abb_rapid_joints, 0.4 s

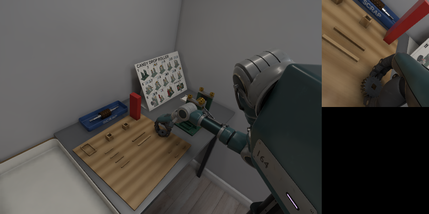R joints -29 0 56 107 29 -52 -8, 178 -508 27, 1 0 -100, 70 -71 0, 40, tips 15 16 125, 24 70 126, 6 72 125, -10 40 66, -21 40 59. Torso joints 845. Base. Camera 351 146 703, -18 -78 -60, -98 14 11
MoveAbsJ [-29.3,0.3,55.7,106.6,29.2,-52.4,-8.3], vmax, fine, tool0;
g_MoveTo 39.9;
Set_thumb [15.0,16.3,124.6];
Set_index [24.1,70.4,125.9];
Set_middle [6.5,71.9,125.5];
Set_ring [-9.9,39.9,66.2];
Set_little [-21.1,39.5,59.2];
Set_torso [845.3];
Set_base [0.0,0.0,0.0];

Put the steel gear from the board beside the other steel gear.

MoveAbsJ [-29.7,0.6,56.1,108.3,29.2,-54.0,-7.6], vmax, fine, tool0;
g_MoveTo 21.7;
Set_thumb [17.1,41.0,119.3];
Set_index [23.0,60.2,122.5];
Set_middle [5.4,59.6,122.1];
Set_ring [-9.8,40.4,61.4];
Set_little [-20.1,39.5,55.8];
Set_base [-0.1,0.1,0.0];
